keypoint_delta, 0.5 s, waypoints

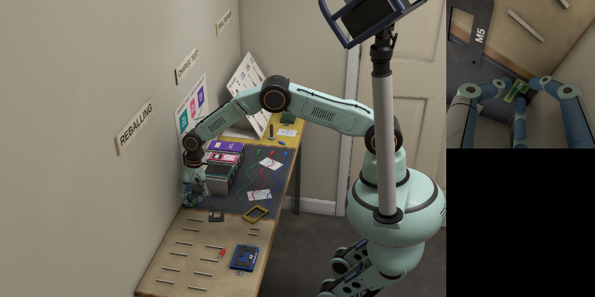R -195 1149 1454, -13 98 -14, -98 -11 18, 30, tips 0 -23 146, 20 11 147, -20 11 146. Base. Camera 1958, -3 54 84, 100 6 0

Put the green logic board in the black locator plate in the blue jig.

R498512501504500497495499499t500500500i500500500m501499500
